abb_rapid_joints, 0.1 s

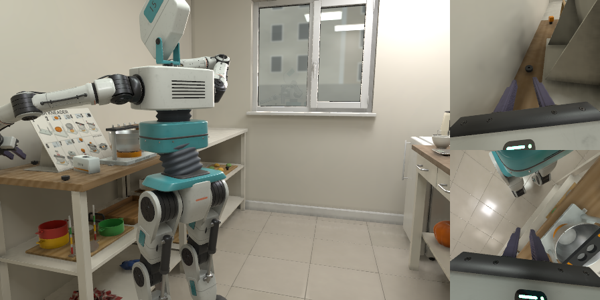R joints 131 46 -104 134 -58 84 -63, 280 -160 1078, 0 -1 -100, 56 83 -1, 26. L joints 64 68 -83 53 -24 53 -91, 603 469 920, 63 -57 -53, -67 -74 0, 44. Torso joints 390. Base. Camera -1151 855 1189, 71 -69 -16, -70 -72 0
T_ROB_R: MoveAbsJ [131.5,46.5,-104.2,134.4,-58.3,83.7,-63.4], vmax, fine, tool0;
T_ROB_R: g_MoveTo 26.0;
T_ROB_L: MoveAbsJ [63.8,67.5,-82.5,52.9,-23.5,53.0,-90.8], vmax, fine, tool0;
T_ROB_L: g_MoveTo 43.6;
Set_torso [389.8];
Set_base [0.0,0.0,0.0];

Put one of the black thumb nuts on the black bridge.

T_ROB_L: MoveAbsJ [65.4,64.7,-84.2,53.9,-24.4,49.2,-89.1], vmax, fine, tool0;
Set_base [-0.2,0.0,0.0];
